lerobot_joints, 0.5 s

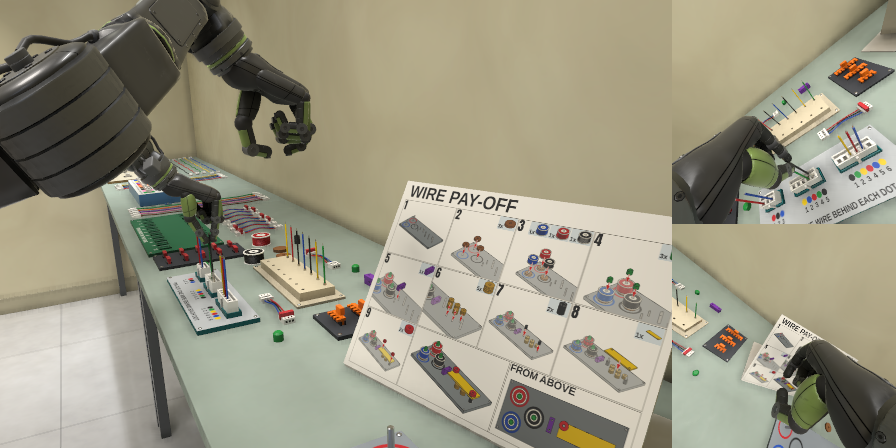R joints 113 47 -80 103 -100 92 -125, 502 -194 327, 0 0 -100, 100 0 0, 7, tips 17 31 107, 18 62 108, 7 44 74, -10 40 66, -21 39 60. L joints 111 57 -114 123 54 -62 77, 493 208 134, 10 -2 -99, -99 2 -10, 0, tips 15 -38 124, 16 -53 126, 7 -44 71, -10 -41 63, -22 -39 57. Torso joints 355. Base. Camera 240 -896 424, 42 87 -24, 89 -45 -5
{"right_j1.pos": 112.9, "right_j2.pos": 46.8, "right_j3.pos": -79.8, "right_j4.pos": 102.8, "right_j5.pos": -99.8, "right_j6.pos": 91.9, "right_j7.pos": -124.9, "right_grip.pos": 7, "right_thumb_x.pos": 17.1, "right_thumb_y.pos": 30.9, "right_thumb_z.pos": 106.5, "right_index_x.pos": 17.8, "right_index_y.pos": 62.4, "right_index_z.pos": 107.6, "right_middle_x.pos": 6.6, "right_middle_y.pos": 43.5, "right_middle_z.pos": 73.8, "right_ring_x.pos": -10.2, "right_ring_y.pos": 40.1, "right_ring_z.pos": 65.9, "right_little_x.pos": -21.2, "right_little_y.pos": 39.1, "right_little_z.pos": 59.5, "left_j1.pos": 111.3, "left_j2.pos": 57.1, "left_j3.pos": -114.3, "left_j4.pos": 122.9, "left_j5.pos": 54.0, "left_j6.pos": -61.6, "left_j7.pos": 77.0, "left_grip.pos": 0, "left_thumb_x.pos": 14.6, "left_thumb_y.pos": -38.2, "left_thumb_z.pos": 124.3, "left_index_x.pos": 16.4, "left_index_y.pos": -53.4, "left_index_z.pos": 126.0, "left_middle_x.pos": 6.7, "left_middle_y.pos": -44.0, "left_middle_z.pos": 70.7, "left_ring_x.pos": -9.6, "left_ring_y.pos": -41.0, "left_ring_z.pos": 62.6, "left_little_x.pos": -21.6, "left_little_y.pos": -39.4, "left_little_z.pos": 56.7, "t1.pos": 354.9, "forward.pos": 0.0, "left.pos": 0.0, "turn_left.pos": 0.0}

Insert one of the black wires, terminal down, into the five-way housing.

{"right_j1.pos": 112.9, "right_j2.pos": 46.8, "right_j3.pos": -79.8, "right_j4.pos": 102.8, "right_j5.pos": -99.8, "right_j6.pos": 91.9, "right_j7.pos": -124.9, "right_grip.pos": 8, "right_thumb_x.pos": 17.0, "right_thumb_y.pos": 30.8, "right_thumb_z.pos": 106.6, "right_index_x.pos": 17.4, "right_index_y.pos": 62.4, "right_index_z.pos": 107.5, "right_middle_x.pos": 6.6, "right_middle_y.pos": 43.9, "right_middle_z.pos": 73.2, "right_ring_x.pos": -10.3, "right_ring_y.pos": 40.0, "right_ring_z.pos": 65.9, "right_little_x.pos": -21.5, "right_little_y.pos": 39.1, "right_little_z.pos": 59.1, "left_j1.pos": 109.5, "left_j2.pos": 57.0, "left_j3.pos": -114.6, "left_j4.pos": 122.9, "left_j5.pos": 51.7, "left_j6.pos": -61.0, "left_j7.pos": 78.2, "left_grip.pos": 0, "left_thumb_x.pos": 14.9, "left_thumb_y.pos": -41.0, "left_thumb_z.pos": 123.9, "left_index_x.pos": 16.9, "left_index_y.pos": -51.2, "left_index_z.pos": 125.7, "left_middle_x.pos": 6.8, "left_middle_y.pos": -44.0, "left_middle_z.pos": 70.6, "left_ring_x.pos": -9.6, "left_ring_y.pos": -41.1, "left_ring_z.pos": 62.7, "left_little_x.pos": -21.3, "left_little_y.pos": -39.5, "left_little_z.pos": 57.1, "t1.pos": 354.9, "forward.pos": 0.0, "left.pos": 0.1, "turn_left.pos": 0.0}
